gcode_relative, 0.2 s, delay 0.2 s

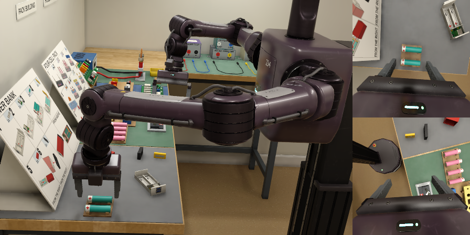R 371 -317 133, 5 29 -96, 99 -16 0, 110. L 577 183 64, 0 -33 -94, -100 1 0, 82. Base. Camera 479 1108 639, -9 -93 -36, -100 6 7

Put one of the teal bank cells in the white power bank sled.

T2 G91 G1 X-0.5 Y-1.1 Z-0.7
